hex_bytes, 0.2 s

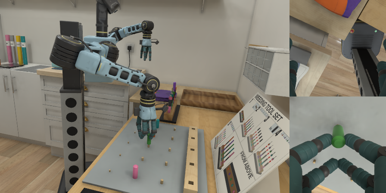R 28 399 757, 0 100 0, 34 0 -94, 12, tips 19 -13 130, 19 15 130, -19 7 128, -19 -6 128. L 16 167 1494, 0 100 0, 21 0 -98, 112, tips 19 66 131, 19 -66 131, -19 -66 131, -19 66 131. Base. Camera 466, 2 29 96, 100 -6 0

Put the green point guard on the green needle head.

7F87FD7AD800800800FFF8007F180180081980D80081B8038007F2801800800800800800800000800800800800800800800800800800800800800800800
